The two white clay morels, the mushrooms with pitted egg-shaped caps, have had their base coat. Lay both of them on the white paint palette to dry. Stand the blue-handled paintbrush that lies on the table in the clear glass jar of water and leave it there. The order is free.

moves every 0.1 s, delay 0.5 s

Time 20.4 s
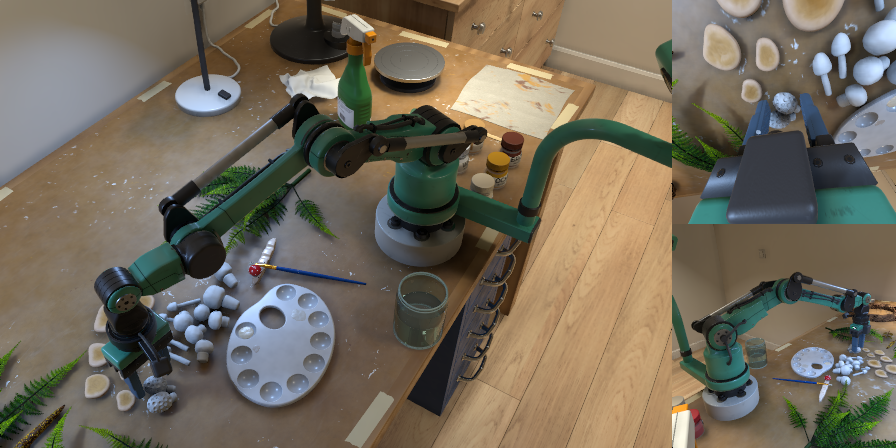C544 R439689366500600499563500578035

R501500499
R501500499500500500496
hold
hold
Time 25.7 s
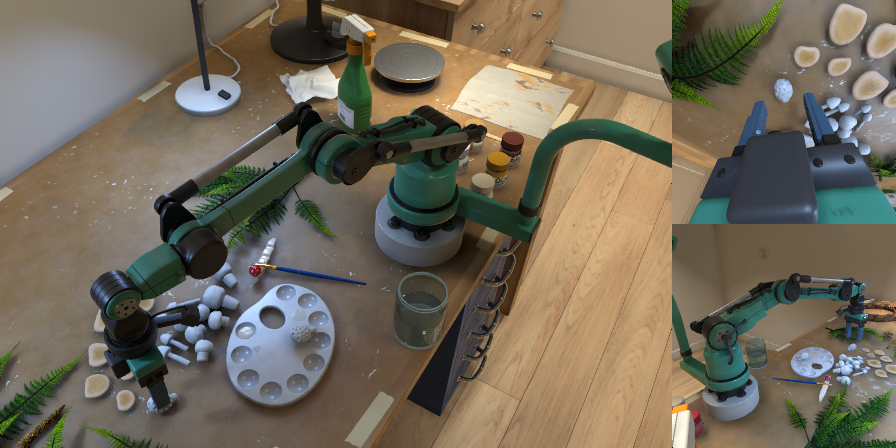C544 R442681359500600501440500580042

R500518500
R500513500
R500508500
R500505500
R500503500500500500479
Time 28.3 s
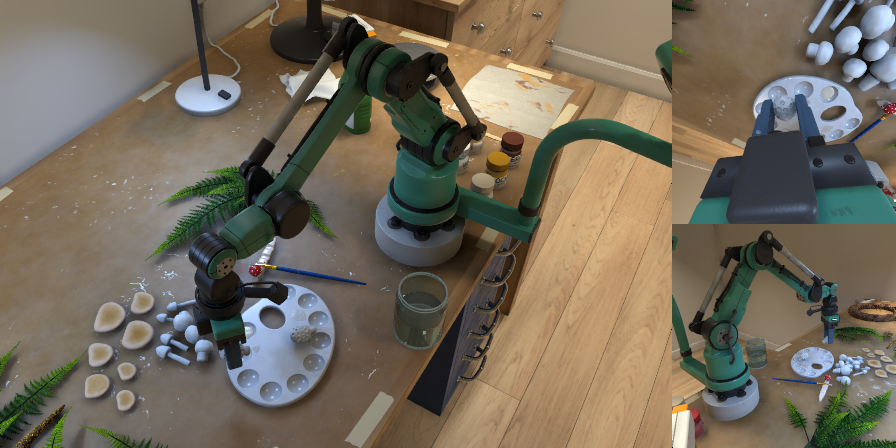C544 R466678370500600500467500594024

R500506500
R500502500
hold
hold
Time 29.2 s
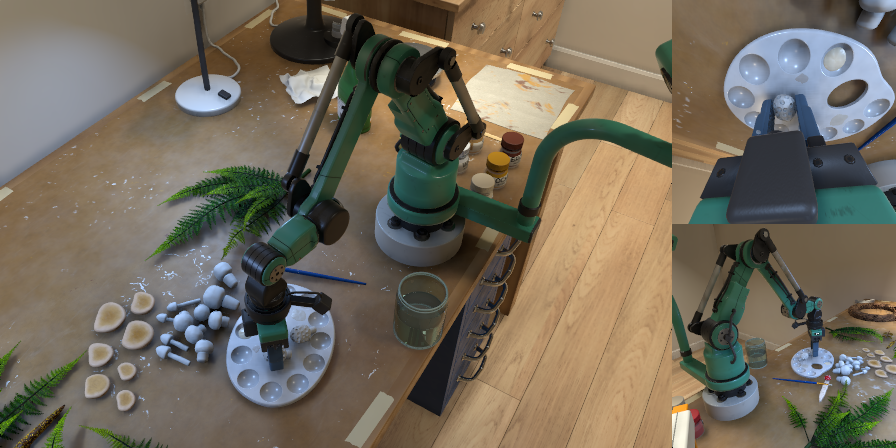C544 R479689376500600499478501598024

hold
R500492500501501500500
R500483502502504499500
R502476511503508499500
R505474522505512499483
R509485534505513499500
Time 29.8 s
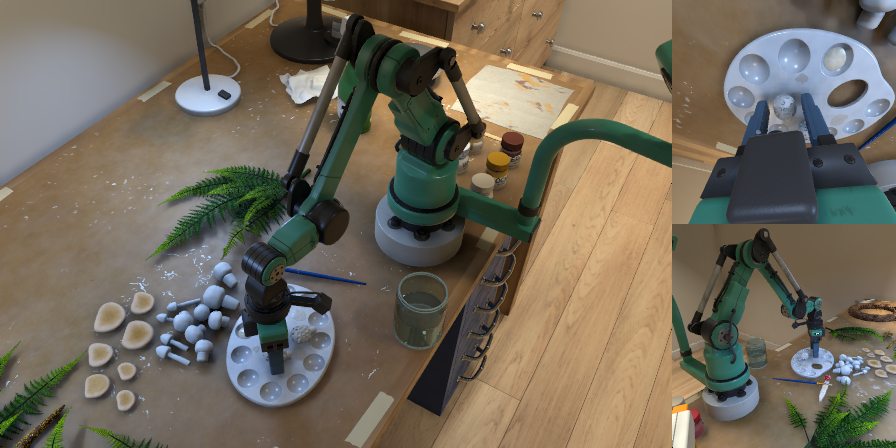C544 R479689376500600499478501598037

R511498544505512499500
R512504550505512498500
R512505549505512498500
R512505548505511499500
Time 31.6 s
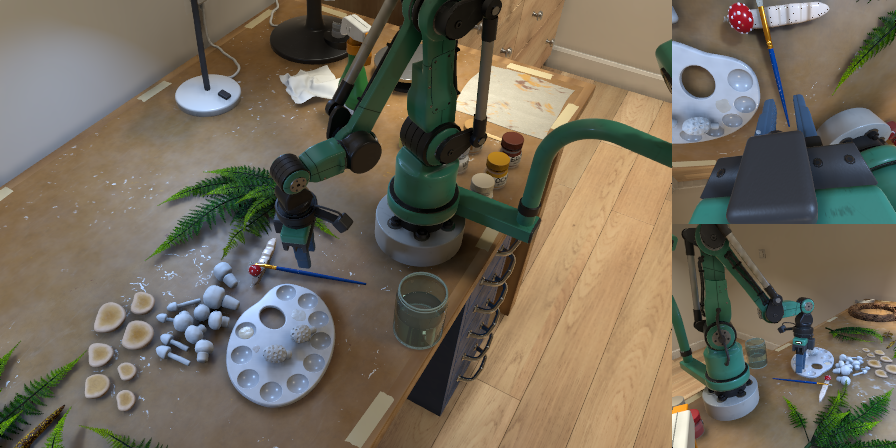C544 R489681415508599514518485597020

R500508500
R500504500
R500502500500500500485
R501501500
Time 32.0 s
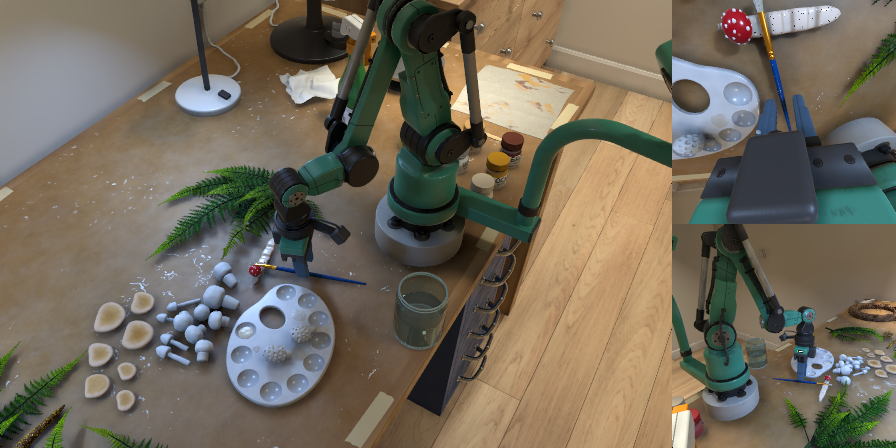C544 R488688416507599514519485597015

hold
hold
hold
hold
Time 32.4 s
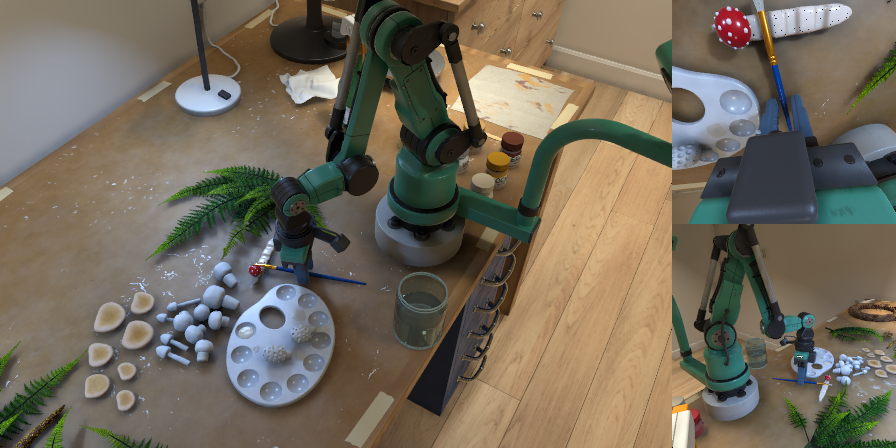C544 R488692416507599514519485597006

R491498502
R482497503
R479498504501500501500
R481500503501500501510
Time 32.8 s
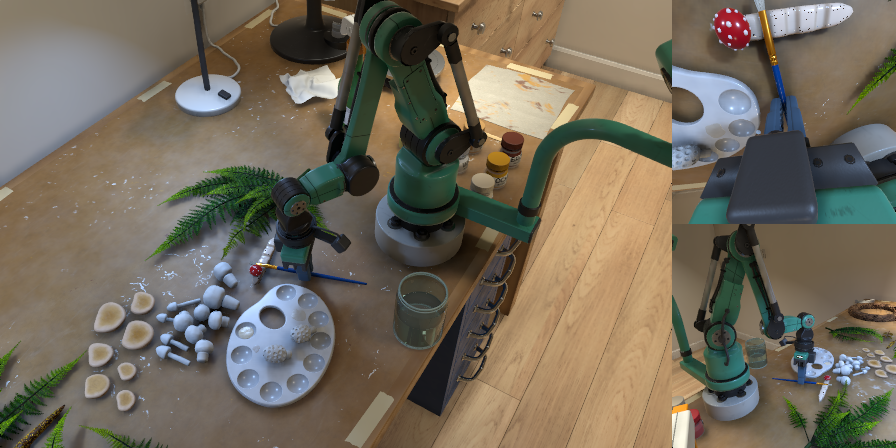C544 R488692416507599514519485597005

R488501502500500501500
hold
hold
hold
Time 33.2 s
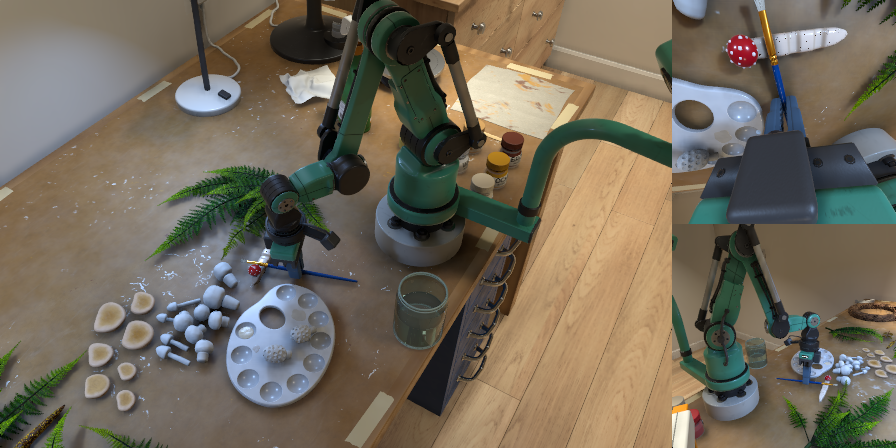C544 R483691417507599514519485597005

hold
hold
hold
hold
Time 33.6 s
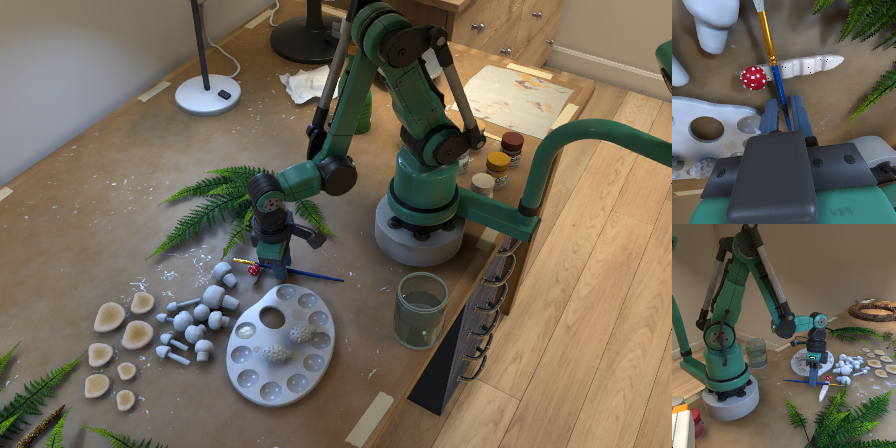C544 R479691417506599515519484597015

R504500499501500503500
R508500498502500506500
R510500498502499508500
R509500499501499507500
R505500499
R503501500500500501485
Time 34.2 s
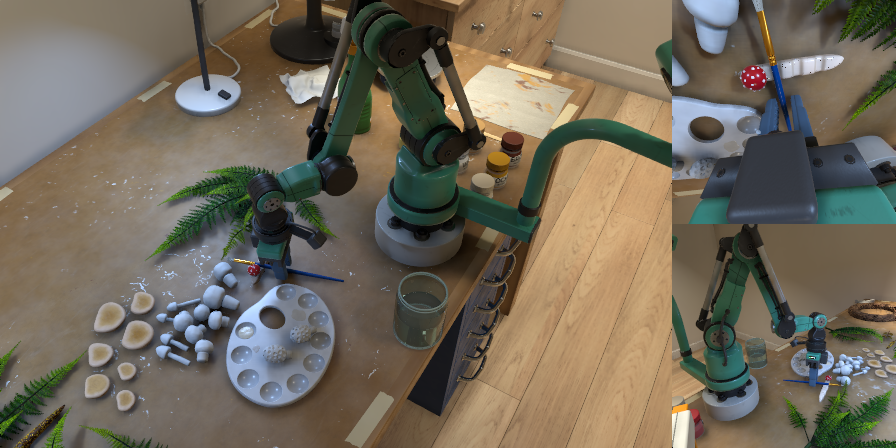C544 R479691417506599515519484597015

R502501500
hold
hold
hold
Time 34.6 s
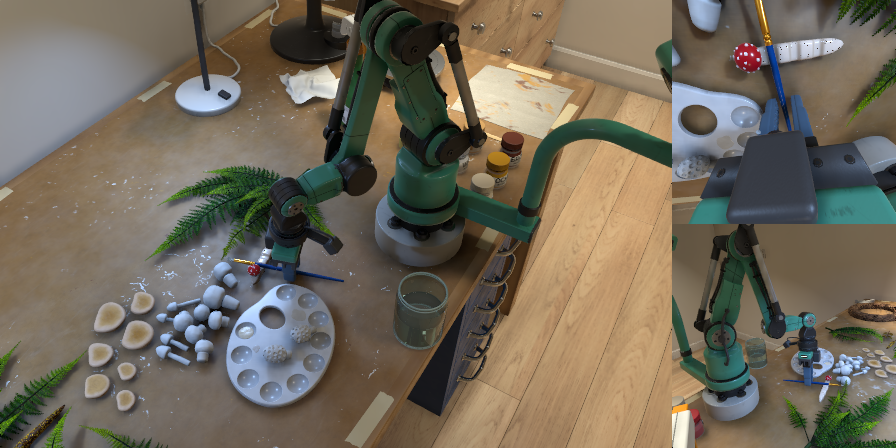C544 R483691417496598517520484597015

hold
R501500500
hold
hold
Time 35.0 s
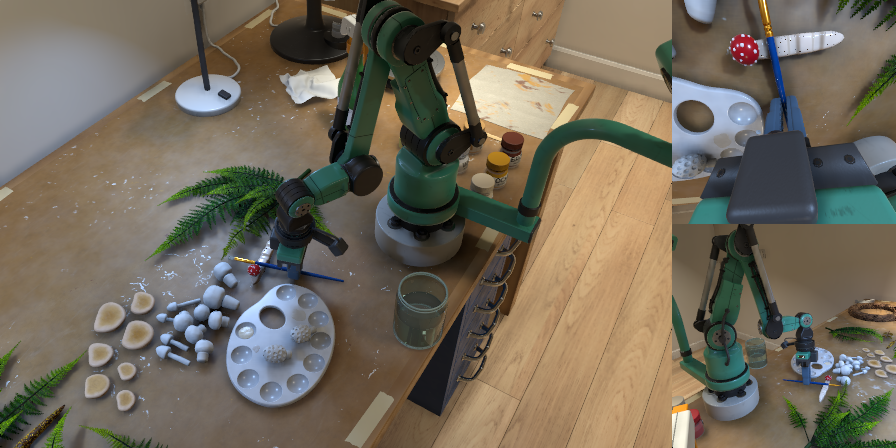C544 R484691417495598517520484597005

hold
R507494498500500497500
R514486496499501494500
R517477491495505492500
R517470487491509490500
R519466484489510489500
R523463482488510488500
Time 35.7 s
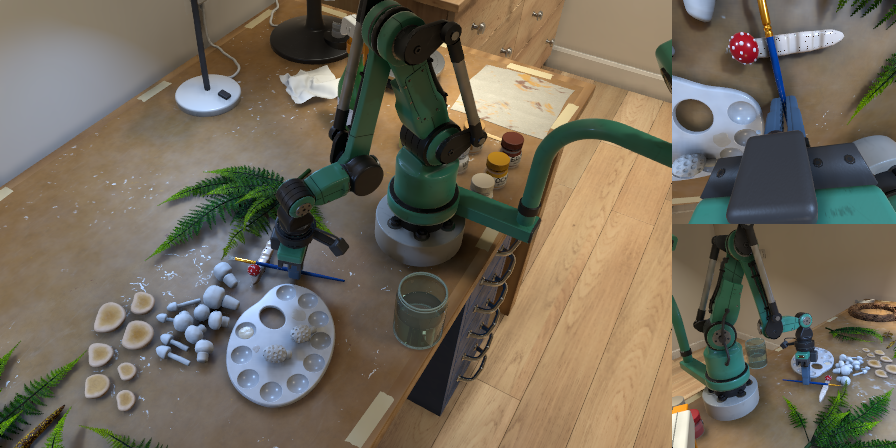C544 R484691417495598517520484597005

R528463481488508487500
R534463480488506485500
R538464480489504484500
R541466480490502484500
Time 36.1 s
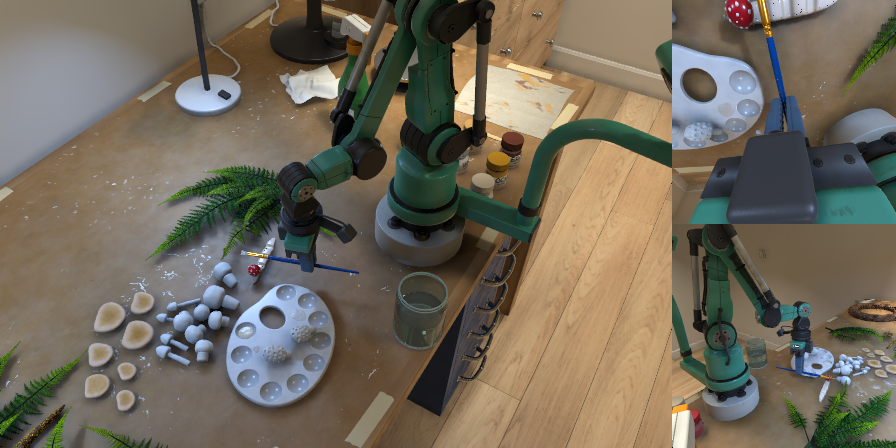C544 R490682413507599511525488596005

R543468481491500483500
R543470482491498482500
R541474483492496482500
R539477484494495482500
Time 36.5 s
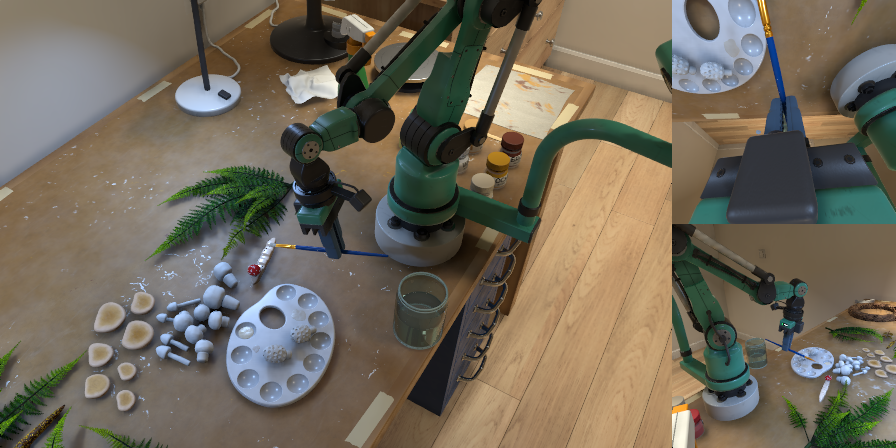C544 R502667405526596492535499594005

R535481485495495482500
R532484485496495481500
R528488485497496481500
R522492487497497481500
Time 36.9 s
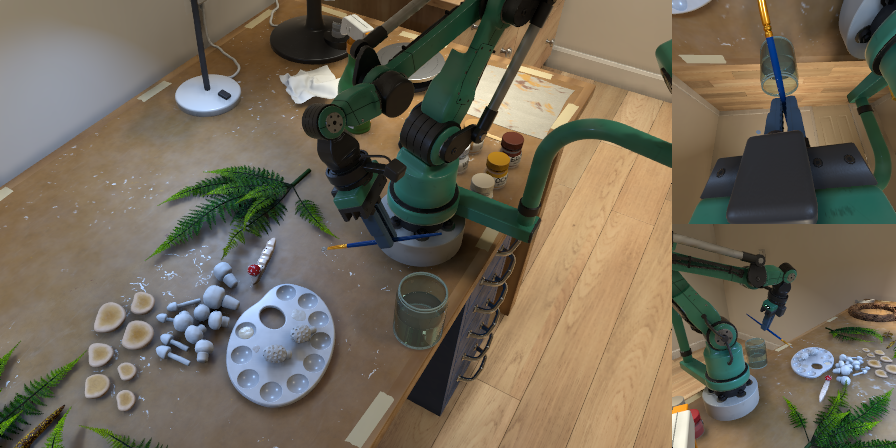C544 R517655398544588481536502593005

R515495489498499484500
R509497492499500488500
R504499496500500493500
hold
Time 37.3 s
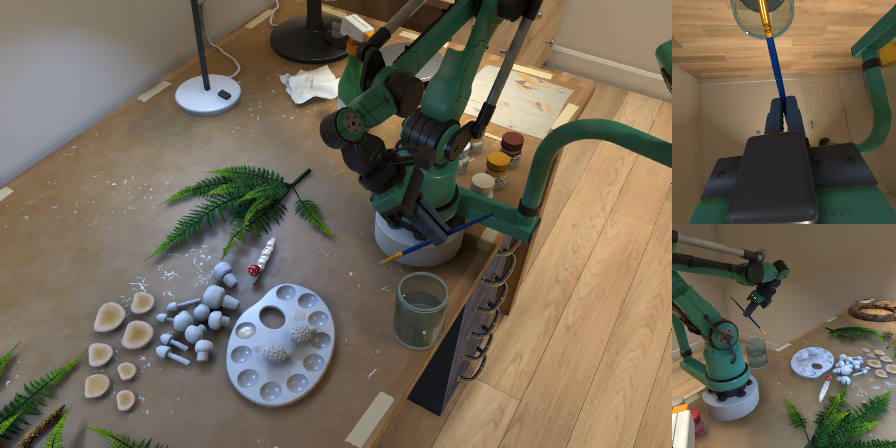C544 R535645391569569478529501596005

hold
hold
R498510500
R496521501
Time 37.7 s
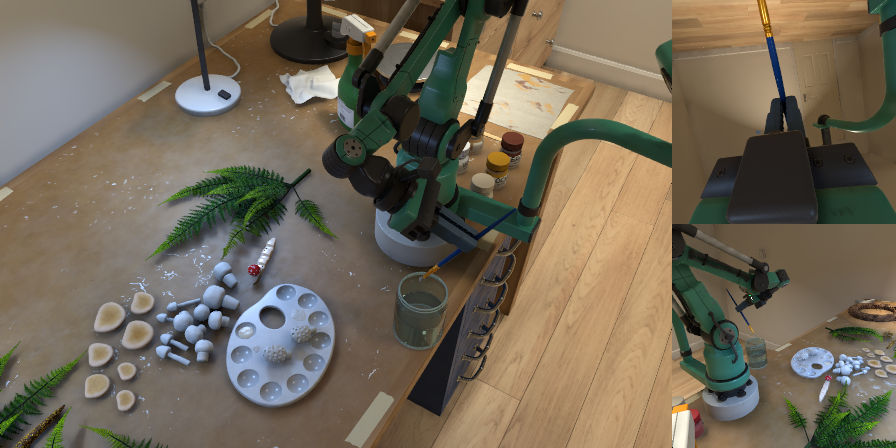C544 R542642386583551478527498596005

R493533501499501500500
R491541502
R491539503500500501500
R492534503
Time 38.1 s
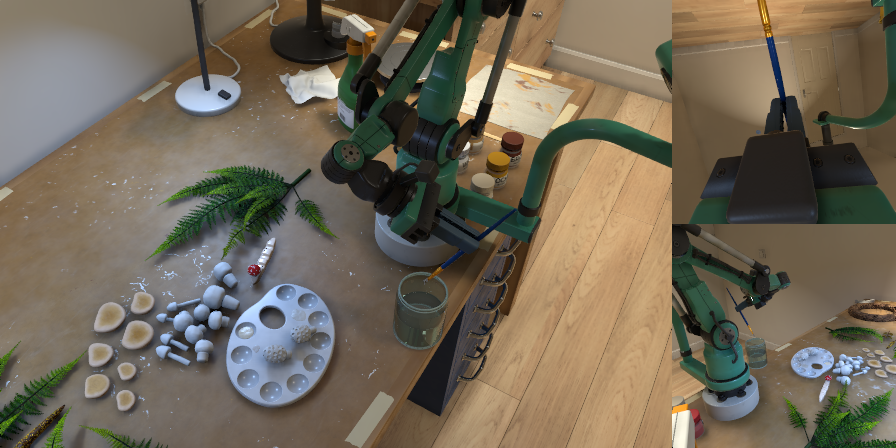C544 R542643386584549478527497596005

R494526502
R497517501
R498508501
hold
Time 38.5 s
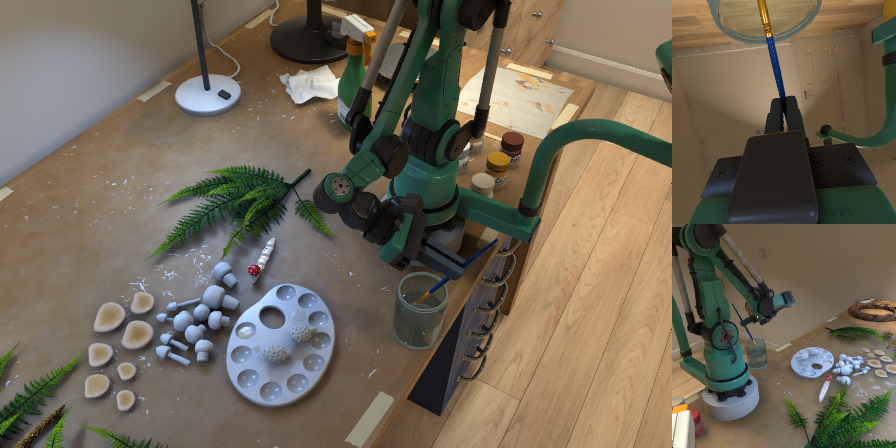C544 R539657386585548477527498596005

R500500500
hold
R500500500500500500512
hold
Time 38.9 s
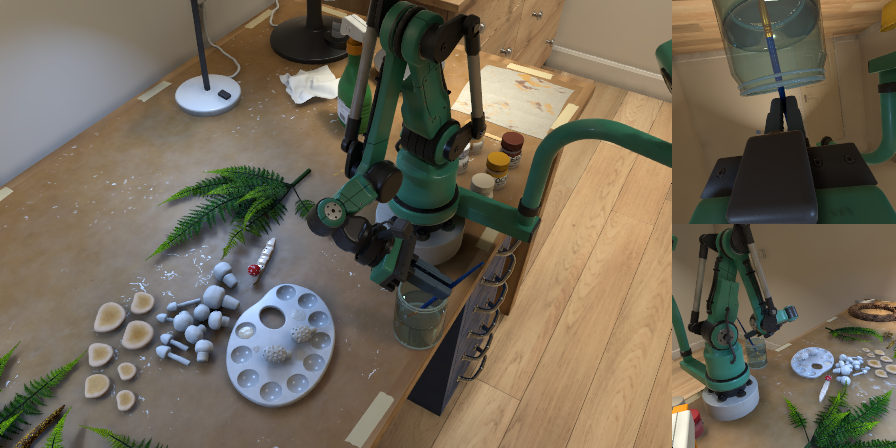C544 R537667387584549477527498596005

hold
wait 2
R493498500500504500500
R484495500500510500523
R476490501500514500500
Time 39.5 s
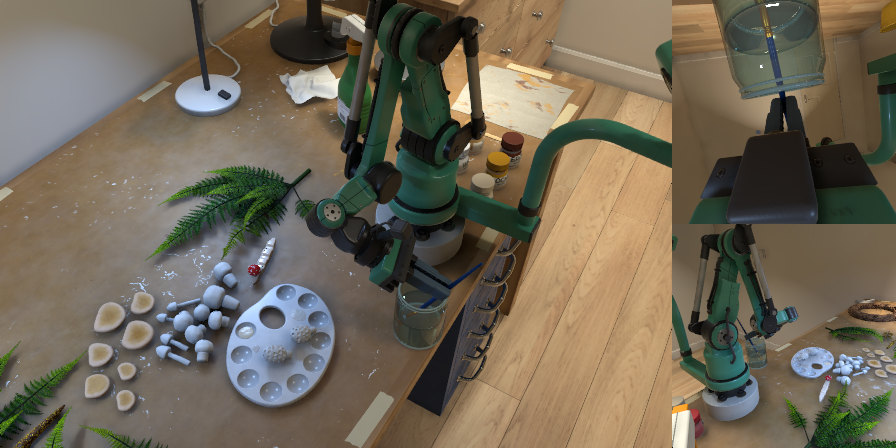C544 R536667387584549477527498596005

R471485502500516500500
R476485502500514500500
R483487502500510500500
R491492501500505500500
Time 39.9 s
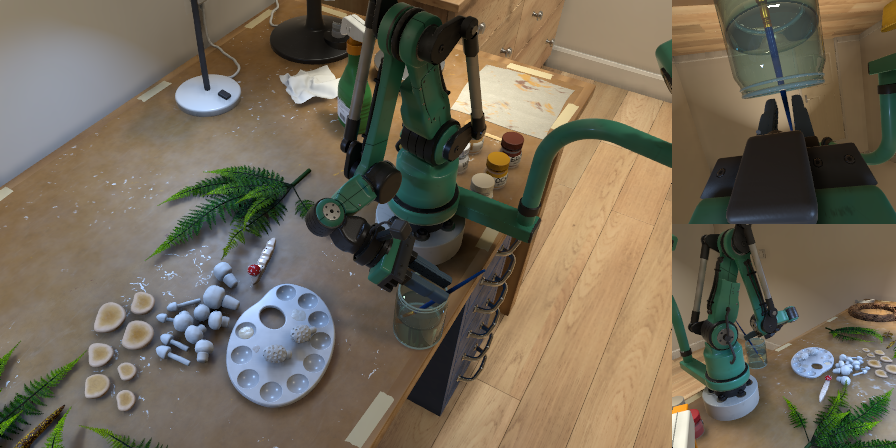C544 R535667387584549476529498596017

hold
hold
hold
hold
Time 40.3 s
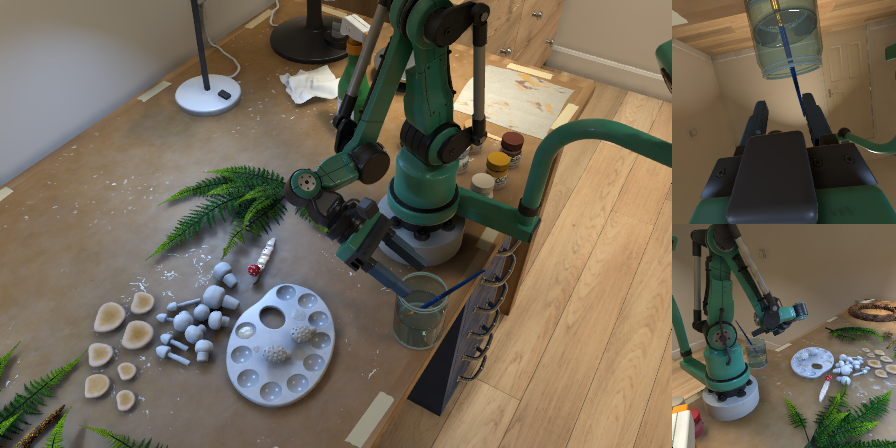C544 R525661388577549459548498587040

hold
hold
hold
hold
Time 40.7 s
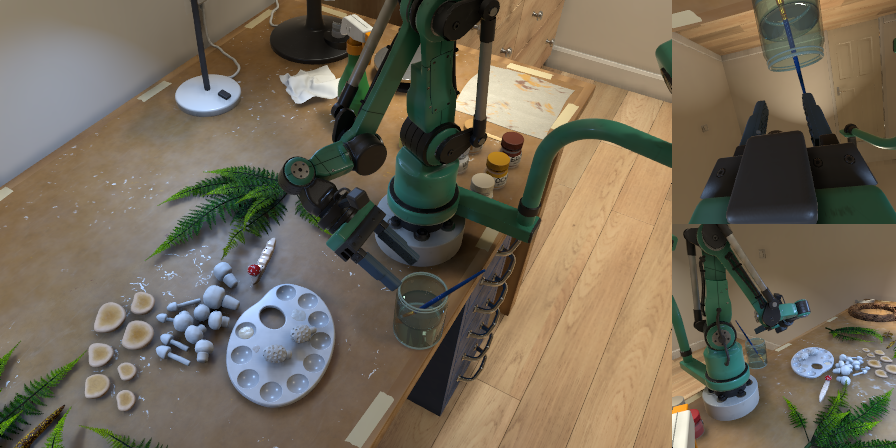C544 R522659388575549455552498585040

hold
hold
hold
hold
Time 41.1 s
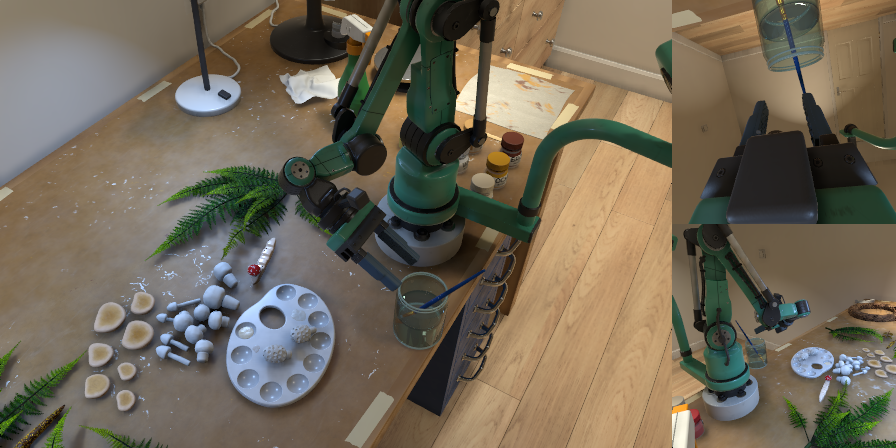C544 R523659388575549455552498585040

hold
hold
hold
hold
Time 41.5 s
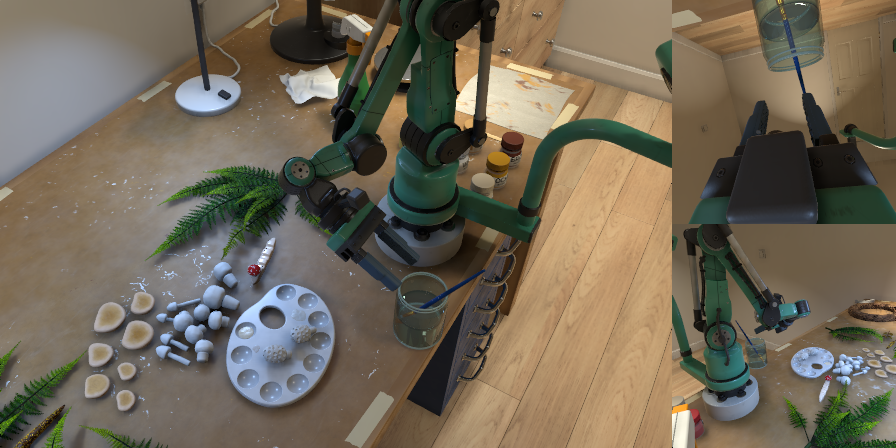C544 R523659388575549455552498585040

done
